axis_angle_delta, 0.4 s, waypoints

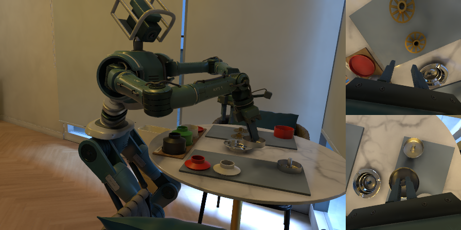R 565 -176 865, 36 17 -92, 45 -89 0, 13. L 438 112 845, -1 -1 -100, 77 -64 0, 44. Base. Camera 556 -1164 1159, -28 93 -24, 95 30 4

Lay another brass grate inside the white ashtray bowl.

right position: -9.6 8.0 -0.1; rotation: 0.05 0.11 0.99 5.4; gripper: 0.9
left position: 5.8 2.4 -1.7; rotation: 0.38 -0.92 -0.12 0.5
base: 0.0 0.0 0.0
